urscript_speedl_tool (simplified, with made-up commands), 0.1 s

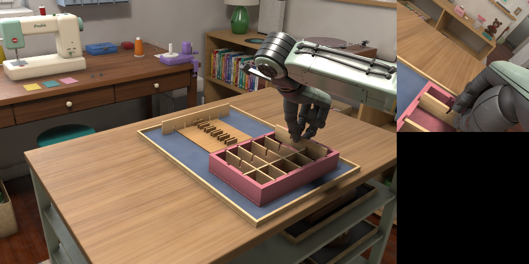R 251 392 792, 4 100 7, 82 -8 57, 0, tips 18 48 148, 31 64 150, 6 65 149, -14 52 67. Base. Camera 1330, 1 44 90, 100 -2 0

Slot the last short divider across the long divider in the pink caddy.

speedl(in_tool([-0.003, -0.001, 0.053, 0.00, 0.00, 0.00]), a=5)
rq_move(255)
set_thumb([0.000, 0.000, 0.000])
set_index([0.000, 0.000, 0.000])
set_middle([0.000, 0.000, 0.000])
set_ring([0.000, 0.000, 0.000])
set_base([0.000, 0.000, 0.00])
